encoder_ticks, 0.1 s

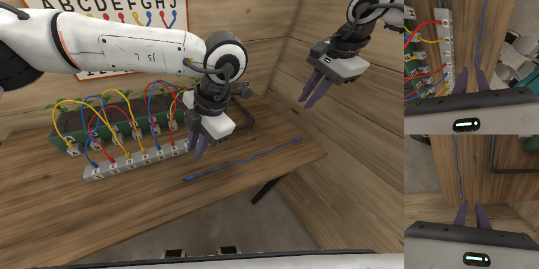R joints 128 51 -124 85 -78 85 -71, 534 -386 193, 15 -13 -98, 98 16 13, 23. L joints 108 6 -97 96 -74 95 31, 377 8 139, 2 21 -98, -84 -52 -13, 24. Torso joints 321. Base. Camera 148 -3 468, 67 -3 -74, -4 -100 0
3500,2632,639,3020,1159,3017,1241,23,3280,2113,948,3144,1210,3134,2400,24,321,0,0,2048

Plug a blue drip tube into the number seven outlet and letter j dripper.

3452,2673,637,3100,1032,3009,1263,23,3252,2083,922,3107,1223,3167,2342,24,320,0,0,2048
